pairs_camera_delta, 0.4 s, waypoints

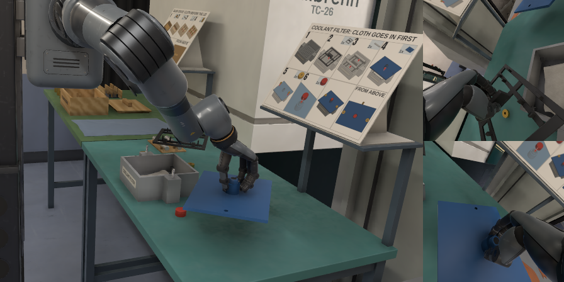R 57 109 1136, -10 96 28, 82 -8 57, 27, tips 17 22 123, 25 67 125, 6 65 124, -14 59 121. L -100 -31 1565, -6 88 47, -98 -14 13, 6, tips 17 -35 123, 24 -58 125, 6 -57 124, -13 -55 121. Base. Camera 1366, 10 -96 -28

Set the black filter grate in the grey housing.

R: position x=-2 y=-3 z=-1 rotation rx=-0.1 ry=+0.1 rz=-0.2 grip=-15 thumb thumb_x=+4 thumb_y=+33 thumb_z=-12 index index_x=-2 index_y=-22 index_z=-8 middle middle_x=+0 middle_y=-10 middle_z=-5 ring ring_x=+0 ring_y=+0 ring_z=+0 | L: position x=-2 y=-1 z=-1 rotation rx=+0.0 ry=+0.1 rz=-0.2 grip=-6 thumb thumb_x=+3 thumb_y=-31 thumb_z=-15 index index_x=-2 index_y=+20 index_z=-8 middle middle_x=+0 middle_y=+7 middle_z=-4 ring ring_x=+0 ring_y=+4 ring_z=-2 | base forward=-52 left=-3 turn_left=+7.9
